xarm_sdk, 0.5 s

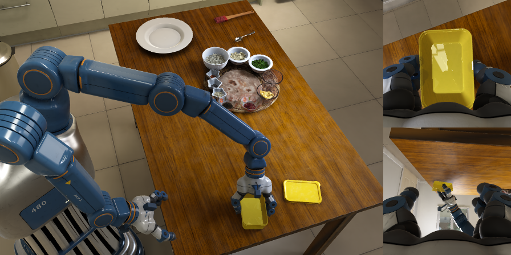R 453 199 864, 34 63 -69, -88 47 0, 95, tips 0 -60 116, 15 58 118, -15 58 118. L 603 441 788, 40 -39 -83, -70 -71 0, 70, tips 0 46 116, 15 -47 117, -15 -46 117. Camera 814 -61 1851, -43 44 -79, 71 70 1
right.set_servo_cartesian([452.7, 198.5, 863.8, -179.9, 46.0, -117.9])
right.set_gripper_position(707)
right.move_thumb(0.0, -59.6, 115.9)
right.move_index(15.3, 58.3, 117.6)
right.move_middle(-15.3, 58.3, 117.6)
left.set_servo_cartesian([602.9, 441.3, 787.5, -179.8, -33.9, -44.5])
left.set_gripper_position(523)
left.move_thumb(0.0, 46.4, 115.9)
left.move_index(15.2, -47.4, 117.5)
left.move_middle(-15.2, -46.0, 117.5)

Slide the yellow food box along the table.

right.move_thumb(0.0, -59.7, 115.8)
right.move_index(15.3, 58.4, 117.7)
right.move_middle(-15.3, 58.4, 117.7)
left.set_servo_cartesian([570.2, 405.4, 790.6, -179.7, -33.8, -64.8])
left.set_gripper_position(411)
left.move_thumb(0.0, 40.8, 115.6)
left.move_index(15.2, -41.3, 117.4)
left.move_middle(-15.2, -41.9, 117.3)
